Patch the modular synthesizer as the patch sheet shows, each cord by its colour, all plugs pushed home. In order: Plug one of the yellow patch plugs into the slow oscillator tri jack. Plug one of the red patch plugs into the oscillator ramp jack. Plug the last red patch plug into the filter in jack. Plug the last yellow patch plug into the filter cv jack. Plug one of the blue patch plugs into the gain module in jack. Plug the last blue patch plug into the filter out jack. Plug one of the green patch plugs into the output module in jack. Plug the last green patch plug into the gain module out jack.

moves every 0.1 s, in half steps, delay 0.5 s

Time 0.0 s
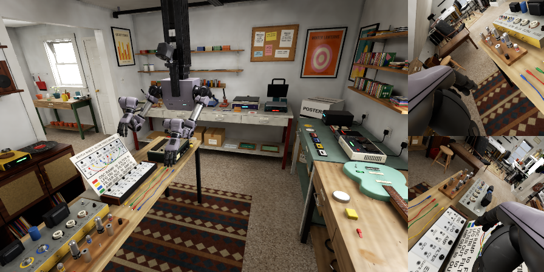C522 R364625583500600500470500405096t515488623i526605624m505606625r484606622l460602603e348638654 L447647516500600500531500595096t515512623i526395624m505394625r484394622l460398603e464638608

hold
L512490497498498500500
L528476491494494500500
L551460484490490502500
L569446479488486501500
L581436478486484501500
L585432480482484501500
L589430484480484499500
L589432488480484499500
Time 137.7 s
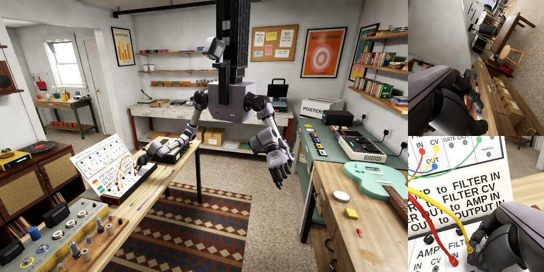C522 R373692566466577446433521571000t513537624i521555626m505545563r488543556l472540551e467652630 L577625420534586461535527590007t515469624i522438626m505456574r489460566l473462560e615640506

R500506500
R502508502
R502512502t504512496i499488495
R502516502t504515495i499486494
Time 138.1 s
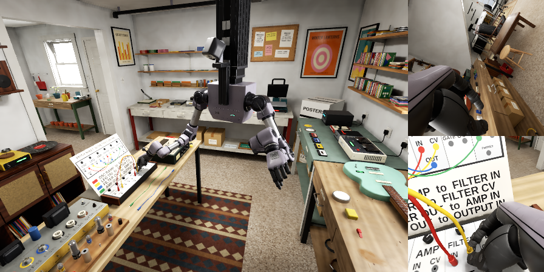C522 R373693566466577446433521571000t512538624i521555626m505545563r488543556l472540551e468652629 L577625420534586461535527590007t515469624i522438626m505456574r489460566l473462560e615640506

R502518500t504517494i499484493
R504516500t505519493i499482492
R504516502t505522492i499480491
R504518502t505524490i498479489
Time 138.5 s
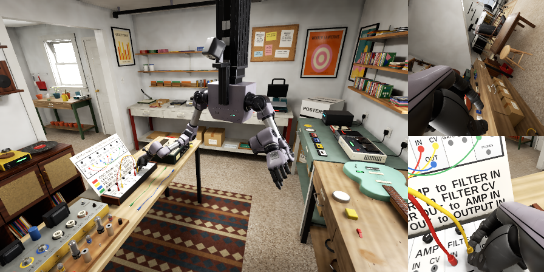C522 R373693566466577445433520571000t512538624i521555626m505545563r488543556l472540551e468652629 L577625420534586461535527590007t515469624i522438626m505456574r489460566l473462560e615640506

hold
R504516502502502498500i498479490
Rt506523491
R504510502
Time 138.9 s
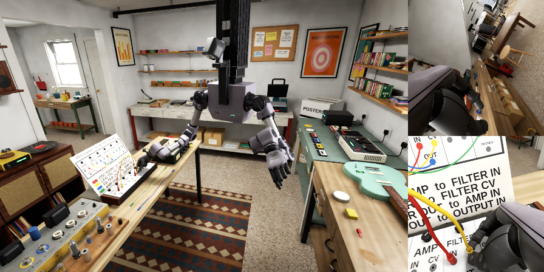C522 R373695566466576445432521571000t512538624i521554625m505545563r488543556l472540551e469652629 L577625420534586461535527590007t515469624i522438626m505456574r489460566l473462560e615640506

hold
Rt506517494i499484493
R502504500t502506498i500494498
R500500500t500499500i500501500
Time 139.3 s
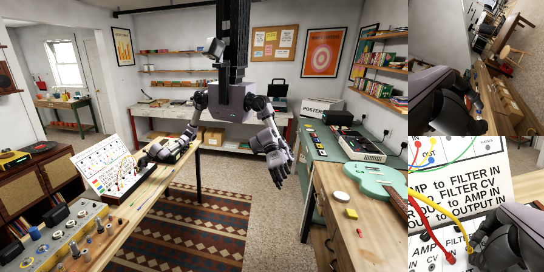C522 R373696566465576446433520571000t511539624i521554625m505545563r488543556l472540551e469652629 L577626420534586461535527590007t515469624i522438626m505456574r489460566l473462560e614640506

hold
R500498500
R500490498t500499500i500500499
R498482496t500497500i500502500
R498478498
R500482500i500502500
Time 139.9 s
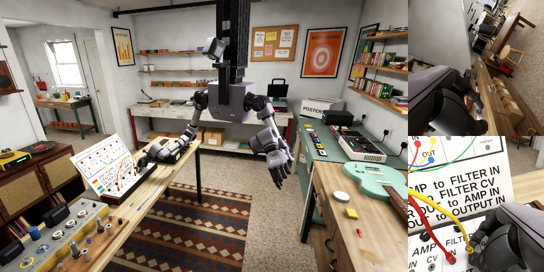C522 R373696566466577446433521571000t511537624i521555626m505545563r488543556l472540551e468652628 L577625420534586461535527590007t515469624i522438626m505456574r489460566l473462560e614640506

R500492500t502500500m500499505r500498504l500498503
Rt503500500m500500506r500499505l501498505
Rt503500500m500500506r500499505l501498506
Rt503500500m500500506r500499505l500499505
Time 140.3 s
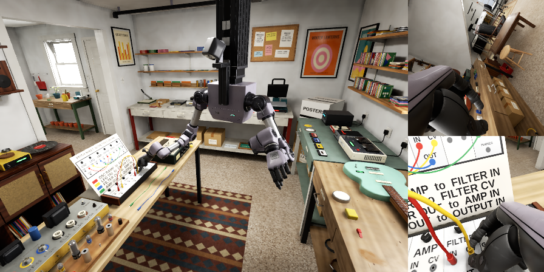C522 R373694566466577446433520571000t510536624i521557626m505545563r488543556l472540551e468652628 L577625420534586461535527590007t515469624i522438626m505456574r489460566l473462560e614640506

Rt502501500i500498500m500499506r500498506l500499504
Rt501504500i499495500
Rl500500501
Rt500504500i499495500
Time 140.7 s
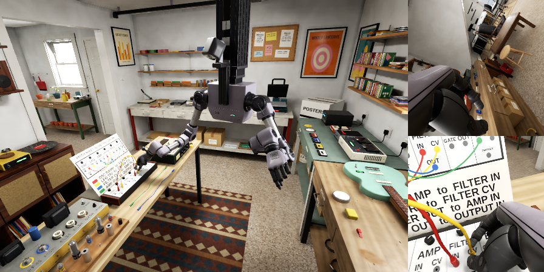C522 R373691566466577446433520572002t512534624i521559626m505544567r488542559l473539554e467652629 L577625420534586461535527590007t515469624i522438626m505456574r489460566l473462560e615640506

Rt500504500i499495499
Rt501501500i500497499
Rt501507498i499492497m500500498r500500498l500500499
Rt501508498i499491497m500500497r500500497l500500497
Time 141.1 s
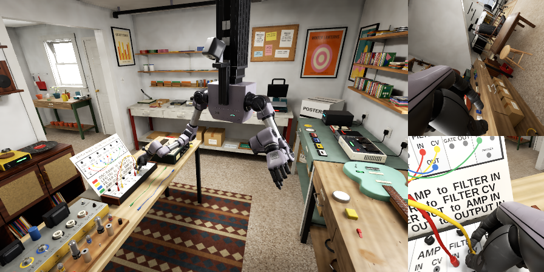C522 R373691566466577446433520571000t515535624i521557626m505543574r489540566l473537559e467652629 L577625420534586461535527590007t515469624i522438626m505456574r489460566l473462560e614640506

Rm500500497
Rt501508498i499491497m500500497r500500497l500500497
Rt501509497i499490496m500500497r500500497l500500498
R500502500m500500497l500500498
R500506500m500500497r500500497l500500498
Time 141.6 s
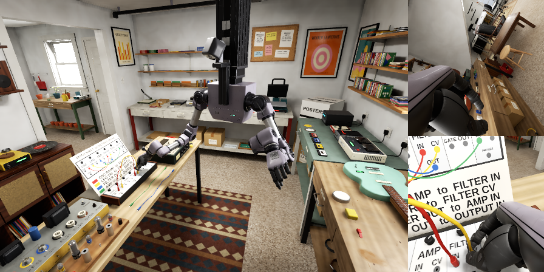C522 R373691566466577446433520571000t515538624i521554626m505543574r489540566l473537559e467652629 L577625420534586461535527590007t515469624i522438626m505456574r489460566l473462560e615640506

R502510500t501510497i499490496m500500497l500501498
R504514500t501511497i499489496m500500497r500501497l500501498
R506520502t502513496i499487495m500500497l500501498
R506524504t502514495i499486494r500501498
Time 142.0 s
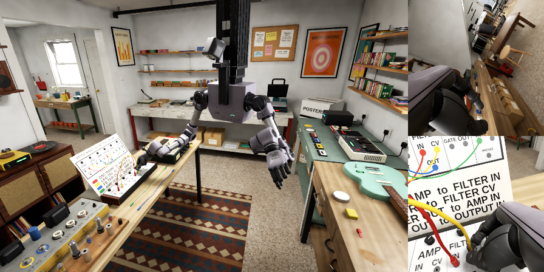C522 R373691566466577446433520571000t515538625i521553626m505543570r489540562l473537556e467652629 L577625420534586461535527590007t515469624i522438626m505456574r489460566l473462560e615640506

R508526504m500501498r500501498l500501499
R510526504
R510522504m500501499r500501499l500501499
hold
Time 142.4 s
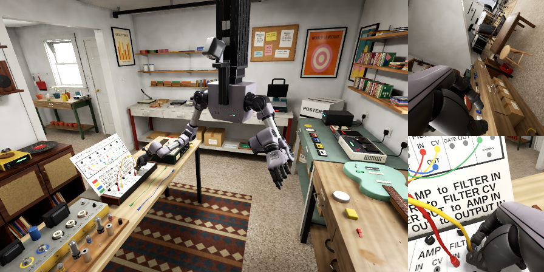C522 R373692566465577446433520571000t515538625i521552626m505544566r489540559l473538553e468652629 L577625420534586461535527590007t515469624i522438626m505456574r489460566l473462560e615640506

hold
R504510504t501512496i499490496r500500501
R500502500t500504498i500499498m500499505r500499504l500499504
R500500500t500496500i501508500m500500506r500499505
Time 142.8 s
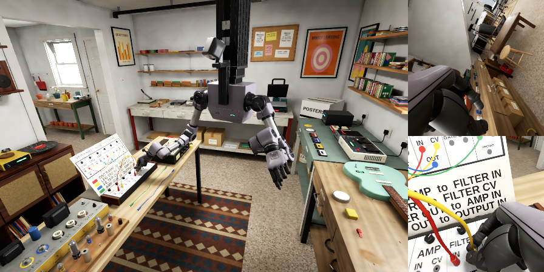C522 R373693565465576445433520571000t515538624i521550625m505544563r488542556l472539552e468652628 L577625420534586461535527590007t515469624i522438626m505456574r489460566l473462560e615640506

Rt500492500i501511500m500498508r500497507l501497506
Rt500492501i501512501m500500507r500498507l500499506
Ri501507501r500499505
Rt500499500i500502500
Ri500499500m500500501
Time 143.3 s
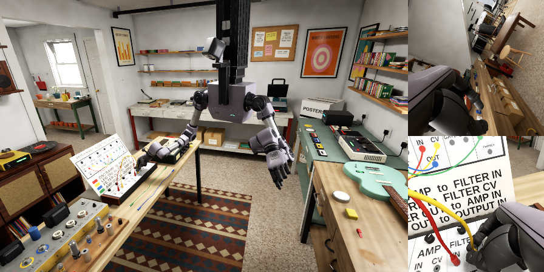C522 R373693565466577446433520571000t515538624i521551625m505544564r488542557l472539552e468652628 L577626420534586461535527590007t515469624i522438626m505456574r489460566l473462560e614640506

hold
hold
R511494517
R529488533
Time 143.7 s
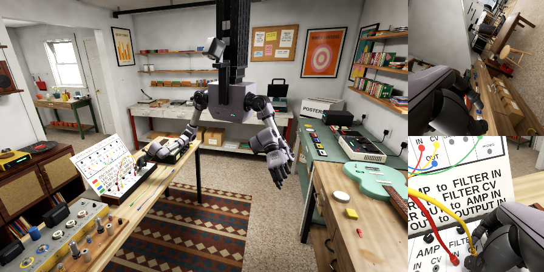C522 R373693565466577446433520572008t515531625i522563625m505544573r489539566l473538559e468652628 L577625420534586461535527590007t515469624i522438626m505456574r489460566l473462560e614640506

R548484538
R565480527
R579476518
R586472510500498500500
R568456497508488506500
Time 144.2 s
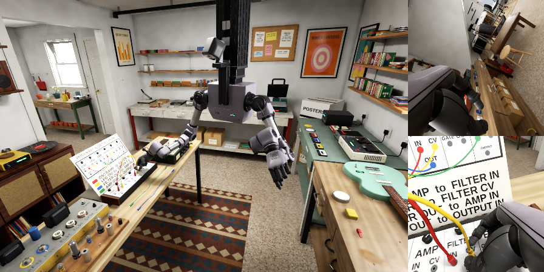C522 R375692568466577446433520572006t515531624i522562625m505544574r489540566l473538560e468652629 L577625420534586461535527590007t515469624i522438626m505456574r489460566l473462560e615640506

R543436482516478511500
R514420467521470515500
R492412456525464519500
R484410453527460521500
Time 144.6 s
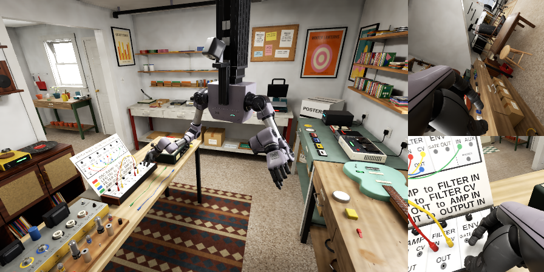C522 R390687573466577446433520572006t515531624i522562625m505544574r489540566l473538560e477652641 L577625420534586461535527590007t515469624i522438626m505456574r489460566l473462560e615640506

R484408453527460521500
R482406453527460521500
R484408453527460521500
R484408453529460521500
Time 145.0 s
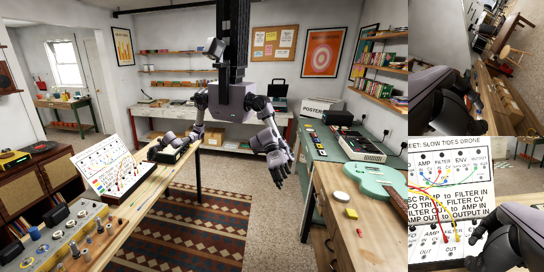C522 R397672569468580450420505560006t515531624i522562625m505544574r489540566l473538560e484654640 L577625420534586461535527590007t515469624i522438626m505456574r489460566l473462560e615640506

R484408453529460521500
R484408453527460523500
R484408455527460523500
R486410455527460521500
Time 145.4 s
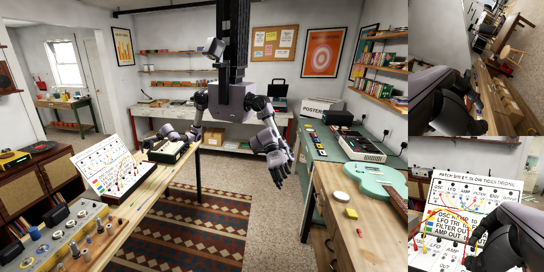C522 R394652559468585458407481531006t515531624i522562625m505544574r489540566l473538560e478655630 L577625420534586461535527590007t515469624i522438626m505456574r489460566l473462560e614640506

R484408453527460521500
R486412455527462521500
R488418459525464519500
R489432467521470515500
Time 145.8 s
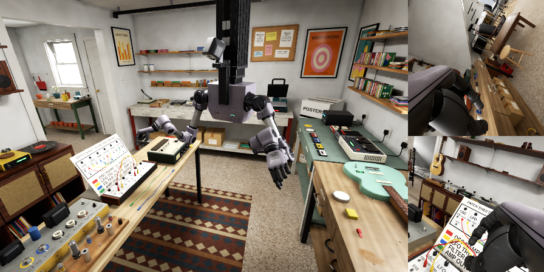C522 R390632549465588467408462496006t515531624i522562625m505544574r489540566l473538560e468653617 L577625420534586461535527590007t515469624i522438626m505456574r489460566l473462560e614640506

R491456478514480511500
R497478488506490506500
R500492496
R500500500500500500500
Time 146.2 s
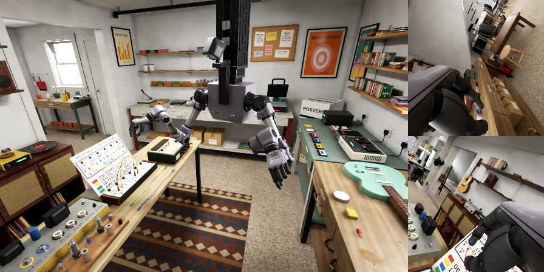C522 R387612539460588474421453461006t515531624i522562625m505544574r489540566l473538560e456647603 L577625420534586461535527590007t515469624i522438626m505456574r489460566l473462560e614640506

hold
hold
hold
B502496495
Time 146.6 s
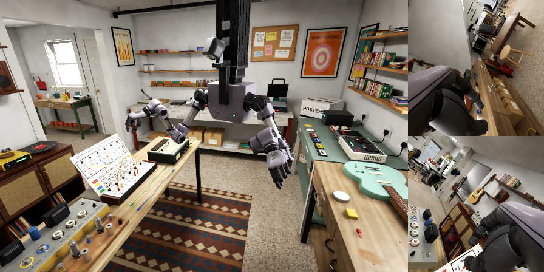C522 R385604535457587477430452447006t515531624i522562625m505544574r489540566l473538560e449641594 L577625420534586461535527590007t515469624i522438626m505456574r489460566l473462560e614640506

B506486482
B512472465
B517460450
B520453441
B520453442
B517458448
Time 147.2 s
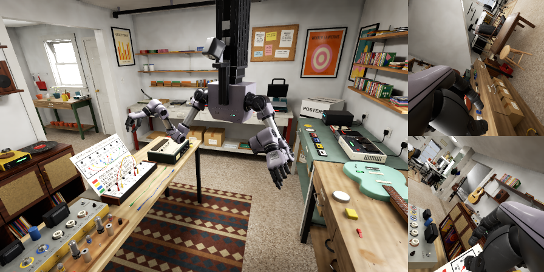C522 R385604536457587477430452448006t515531624i522562625m505544574r489540566l473538560e449641595 L576625420534586461535527590007t515469624i522438626m505456574r489460566l473462560e613640506

B513468460
B508483477
B504493489
B508491485
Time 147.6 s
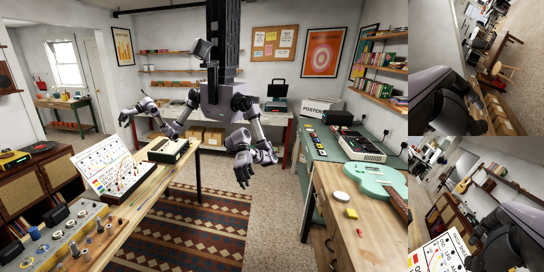C522 R361604563454587483423452458006t515531624i522562625m505544574r489540566l473538560e433641613 L534625422528586456548527584007t515469624i522438626m505456574r489460566l473462560e584640501

B517480468
B526469452
B530462443
B532459439
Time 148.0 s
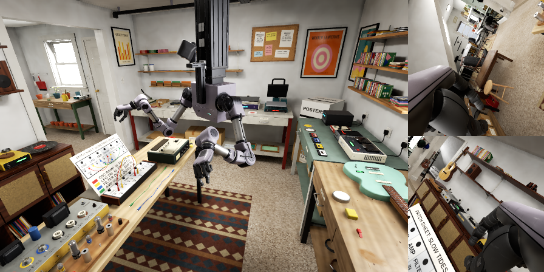C522 R343603591452587489419452468006t515531624i522562625m505544574r489540566l473538560e422641631 L498626429522586453558527577007t515469624i522438626m505456574r489460566l473462560e557640501

B529463444
B525470454
B516481471
B506492488
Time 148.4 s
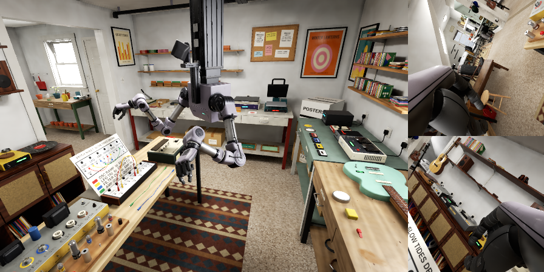C522 R334604608452587493416452475006t515531624i522562625m505544574r489540566l473538560e415641641 L473625433518586451564527572007t515469624i522438626m505456574r489460566l473462560e538640500

B507495488
B518489474
B530480456
B537473444
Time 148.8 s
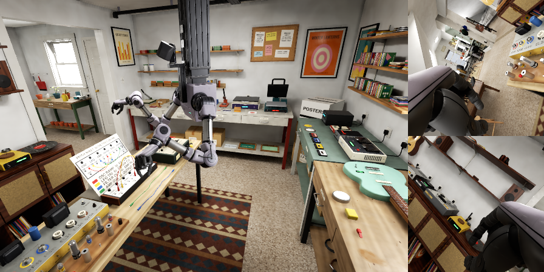C522 R317603644451587501413452490006t515531624i522562625m505544574r489540566l473538560e403641663 L424626448510586449575527560007t515469624i522438626m505456574r489460566l473462560e500640503

B541470438
B539472442
B534476450
B524483463
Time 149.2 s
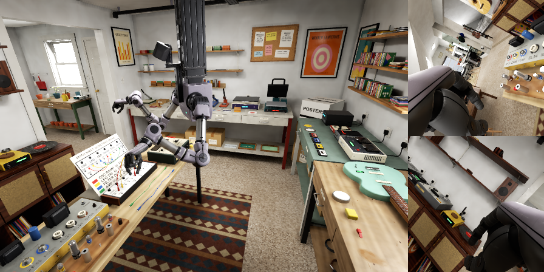C522 R314604655452587504412452495006t515531624i522562625m505544574r489540566l473538560e400641670 L410625453507585449579527555007t515469624i522438626m505456574r489460566l473462560e488640504

B511492482
hold
hold
hold
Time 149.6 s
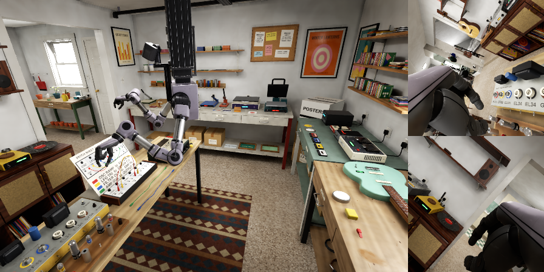C522 R303604690453587512413452510006t515531624i522562625m505544574r489540566l473538560e391641689 L362625474498586448587527541007t515469624i522438626m505456574r489460566l473462560e449640511

hold
hold
L514518491496496502500
L531540481490494504500t499502500i500498500
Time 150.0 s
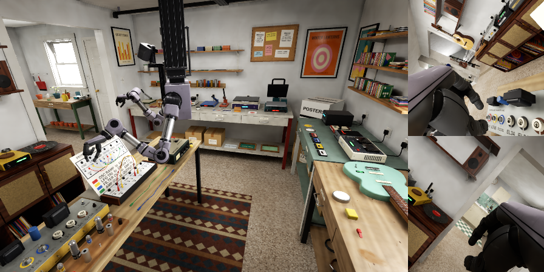C522 R301604705454587516414452517006t515531624i522562625m505544574r489540566l473538560e389641697 L345626485494586449590527534007t515469624i522438626m505456574r489460566l473462560e433640515

L551562474484494507500
L563576471478494509500t500501500i500499500
L571584475474500509500
L575588483472508507500
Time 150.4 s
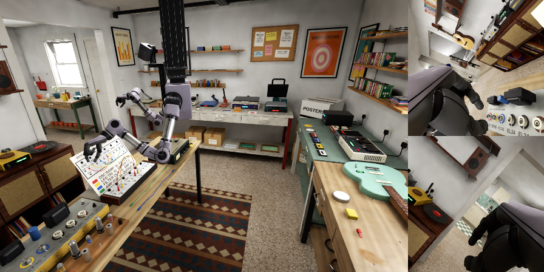C522 R302604704454587516414452516006t515531624i522562625m505544574r489540566l473538560e389641697 L346625485494586449590527535007t515469624i522438626m505456574r489460566l473462560e434640515

L576592493474518505500
L572596503476524501500
L569598513480528497500
L571600521486530493500
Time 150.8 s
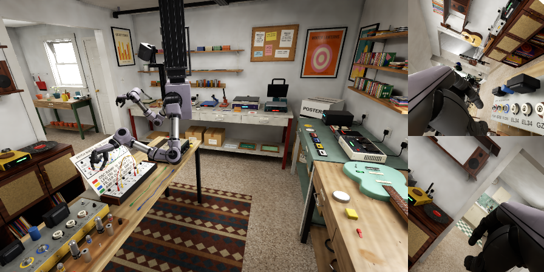C522 R302604704454587516414452516006t515531624i522562625m505544574r489540566l473538560e389641697 L356638479493578438587535535009t515471624i522436626m505456574r489460566l473462560e456637510

L573598521492528490500
L571594521495526488500
L569590521499524486500
L563582517501520486500
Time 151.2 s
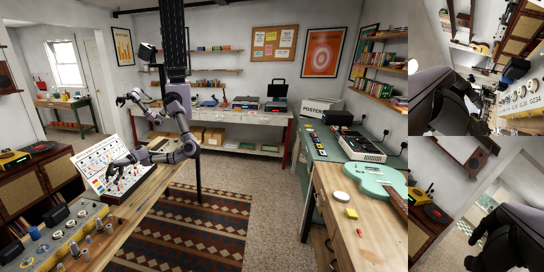C522 R302604704454587516414452516006t515531624i522562625m505544574r489540566l473538560e389641697 L372657477482563425588544516009t515471624i522437626m505456574r489460566l473462560e482625506

L542576510500512490500
L522574505500506494500
L506562502502502498500
L500546498
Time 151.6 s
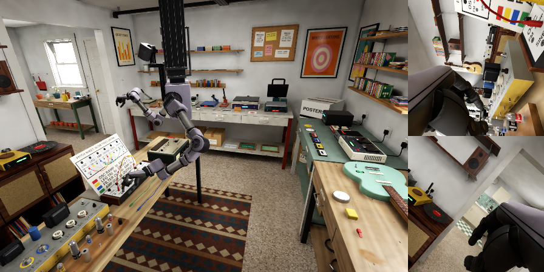C522 R302604704454587516414452516006t515531624i522562625m505544574r489540566l473538560e389641697 L387678482470558424592538493009t515471625i522437626m505456574r489460566l473462560e493618508

L498524498
hold
L500500500
hold
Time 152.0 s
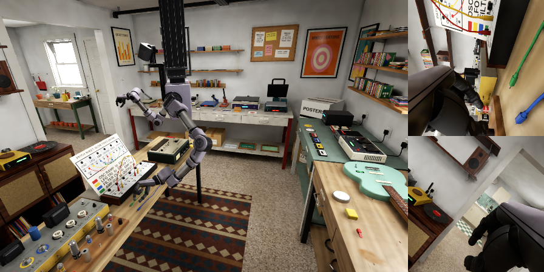C522 R302604704454587516414452516006t515531624i522562625m505544574r489540566l473538560e389641697 L397696485467560427594531483009t515471625i522437626m505456574r489460566l473462560e496620513

hold
hold
L500498500
L500498498
hold
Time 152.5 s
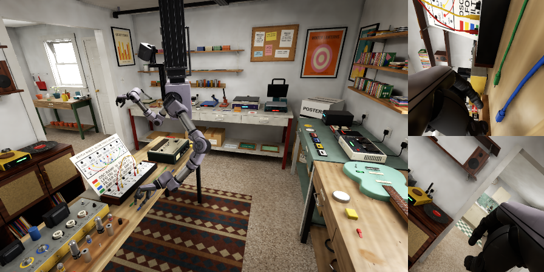C522 R302604704454587516414452516006t515531624i522562625m505544574r489540566l473538560e389641697 L397702485467561428594531483009t515471625i522437626m505456574r489460566l473462560e495625516

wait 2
L502516504
L504532508
L504536508
L502530502
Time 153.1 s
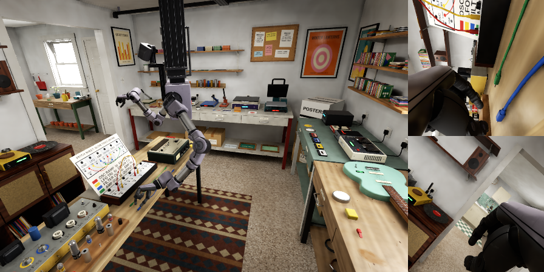C522 R302604704454587516414452516006t515531624i522562625m505544574r489540566l473538560e389641697 L397702485467561428594531483009t515471625i522437626m505456574r489460566l473462560e495625515

L500518500
Lt501501500
Lt503502501
Lt504503501
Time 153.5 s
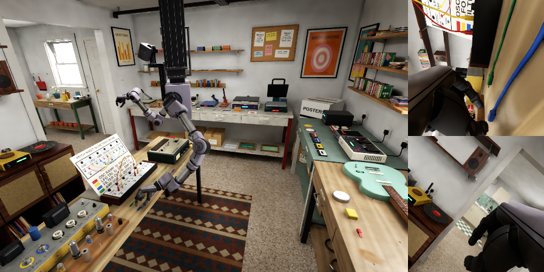C522 R302604704454587516414452516006t515531624i522562625m505544574r489540566l473538560e389641697 L398707486467561428594531483009t515471625i522437626m505456574r489460566l473462560e494627518

Lt504500501i500502500
Lt503496501i499506500
hold
L500504498t503495500i499506500
Lt503494500i499506500
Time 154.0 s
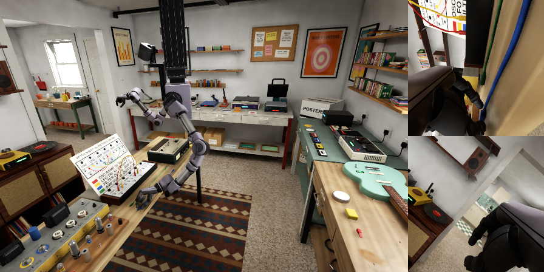C522 R302604704454587516414452516006t515531624i522562625m505544574r489540566l473538560e389641697 L398709486467561428594531483007t512469624i522437626m505456574r489460566l473462560e493630520

Lt503494500i499506500
Lt503499500i500504499
Lt503495498i499507497m500500499r500500499l500500499
Lt503492497i499509496m500500497r500500497l500500497
hold
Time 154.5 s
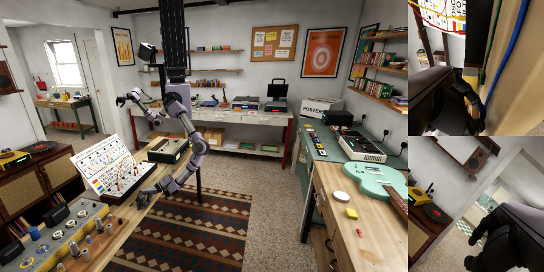C522 R302604704454587516414452516006t515531624i522562625m505544574r489540566l473538560e389641697 L398709486467561428594531483001t512465625i521442626m505456574r489460566l473462560e493630520

Lt503491498i499509497m500500497r500500497
Lm500500497r500500497l500500498
hold
L500500502m500500497r500500497l500500498
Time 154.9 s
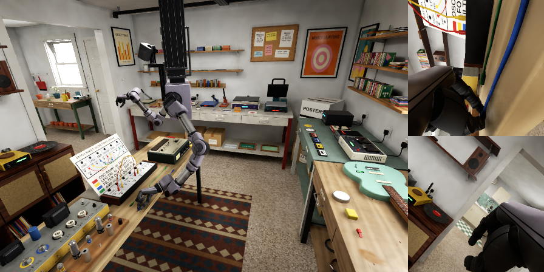C522 R302604704454587516414452516006t515531624i522562625m505544574r489540566l473538560e389641697 L398709486467561428594531483000t512464625i521445626m505456574r489460566l473462559e493630520

L494482506502500502500
L486460509504500506500t502493498m500500497r500499498l500499498
L465450520505498512500t502495499i499506498
L446450534505496518500m500500499r500499500
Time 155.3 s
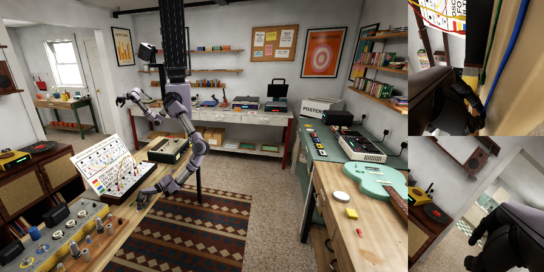C522 R302604704454587516414452516006t515531624i522562625m505544574r489540566l473538560e389641697 L398710486467561428593531483000t512463624i521445626m505456569r489460561l473462556e493630520

L436456543507496524500m500500501r500500501l500500501
L434462545509494526500t502494498m500500502
L432474545509494526500
L432486545509496526500
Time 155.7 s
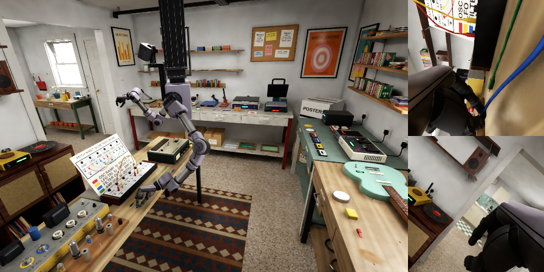C522 R302604704454587516414452516006t515531624i522562625m505544574r489540566l473538560e389641697 L395704488465561429592535484000t512463625i521445626m505456566r488459559l473462554e494628518

L444502536507498518500
L461514522505498512500
L481512511
L494504504
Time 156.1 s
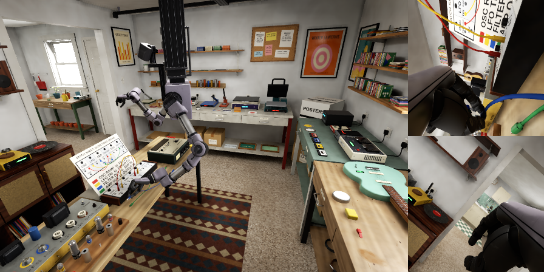C522 R302604704454587516414452516006t515531624i522562625m505544574r489540566l473538560e389641697 L381695497457558431585551490000t512463625i521445626m505456567r488459559l473461554e491634524

hold
hold
hold
L496506500
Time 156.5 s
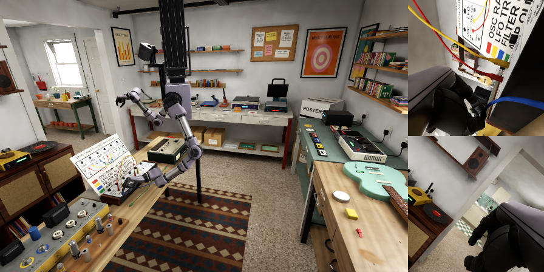C522 R302604704454587516414452516006t515531624i522562625m505544574r489540566l473538560e389641697 L370695504451556433578562495000t512463624i521445626m505456568r488459559l473461554e484644534

L494510500500502500500
L494510500
L496510500
Lm500500501r500500501
L498504500t502496499l500500501
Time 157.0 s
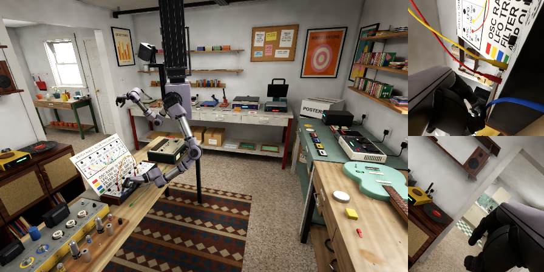C522 R302604704454587516414452516006t515531624i522562625m505544574r489540566l473538560e389641697 L370696504451556433578562495000t512463624i521445626m505456568r488459559l473461554e483644534

Lr500500502
Li500505498m500500501
hold
Lt504497499
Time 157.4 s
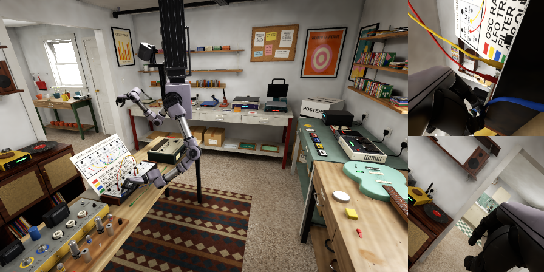C522 R302604704454587516414452516006t515531624i522562625m505544574r489540566l473538560e389641697 L368698504451555433578562494000t512463624i521445626m505456568r488459559l473461554e481645535

L500504500l500500501
Lm500500501
Lt503497500
hold
